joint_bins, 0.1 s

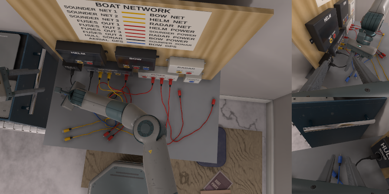R joints 80 -11 -111 62 -96 33 10, 621 317 90, 21 55 -81, 94 -35 1, 33. L joints 81 72 -91 90 -44 49 -67, 631 379 266, 36 -72 -59, -89 -45 0, 77. Torso joints 827. Base. Camera 394 -110 1271, 21 2 -98, 11 -99 0

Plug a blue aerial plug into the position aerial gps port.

126 128 125 131 104 122 159 68 128 128 128 128 128 128 128 154 128 128 128 128
